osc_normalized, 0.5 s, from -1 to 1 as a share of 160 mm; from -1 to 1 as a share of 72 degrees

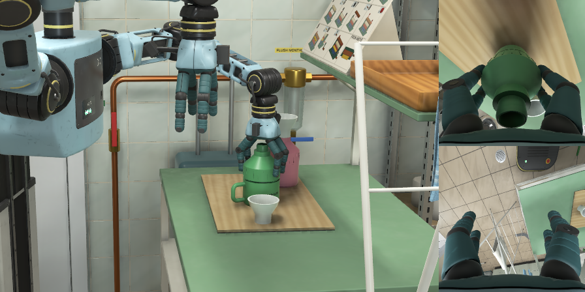R 391 -280 361, 0 0 -100, 0 100 0, 112, tips 19 -66 131, 19 66 131, -19 66 131, -19 -66 131. L 470 302 104, 1 0 -100, 92 -38 1, 77, tips 19 46 131, 19 -47 131, -19 -48 131, -19 47 131. Base. Camera 578 -1491 632, -12 96 -26, 99 13 2

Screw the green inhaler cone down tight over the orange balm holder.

[-0.001, -0.003, 0.000, 0.000, 0.000, 0.000, -1.00, 0.000, 0.000, 0.000, 0.000, 0.000, 0.000, 0.000, 0.000, 0.000, 0.000, 0.000, 0.000, 0.001, 0.001, -0.003, 0.006, 0.009, -0.785, -0.12, 0.000, 0.000, 0.000, 0.000, 0.000, 0.000, 0.000, 0.000, 0.000, 0.000, 0.000, 0.000, 0.000, 0.000, 0.000]
